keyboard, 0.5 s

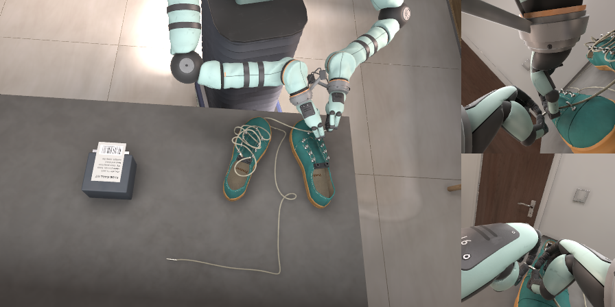R 327 942 467, 54 81 -23, 3 -28 -96, 0, tips 15 30 91, 16 46 92, 5 37 62. L 343 936 470, -8 75 -66, 8 66 75, 0, tips 15 -33 90, 16 -45 92, 5 -37 55. Base. Camera 1014, 6 92 39, 100 -6 0

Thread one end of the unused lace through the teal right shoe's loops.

R> thumb 1 3 -1 index 1 -5 -2 middle 0 0 -3
